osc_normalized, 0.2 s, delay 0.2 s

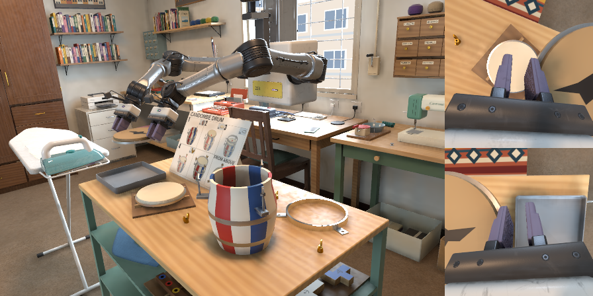R 759 -121 255, 62 17 -76, 26 -97 0, 21. L 698 102 255, 61 18 -77, 27 -96 0, 21. Base. Camera 1103 1197 536, -51 -81 -29, -84 55 -7

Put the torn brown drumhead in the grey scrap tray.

[0.000, 0.000, 0.000, 0.000, 0.000, 0.000, 0.53, 0.000, 0.000, 0.000, 0.000, 0.000, 0.000, 0.53, -0.001, -0.019, -0.011]
